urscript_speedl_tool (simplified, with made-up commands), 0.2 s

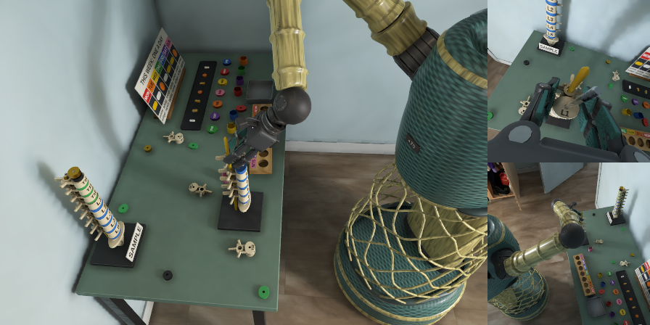R -74 761 665, -64 76 7, 10 -1 100, 43. Base. Camera 1063, -5 77 64, 100 7 0

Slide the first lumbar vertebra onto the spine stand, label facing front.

speedl(in_tool([-0.049, -0.002, 0.056, 0.00, 0.00, 0.00]), a=5)
rq_move(181)
set_base([0.000, 0.000, 0.00])
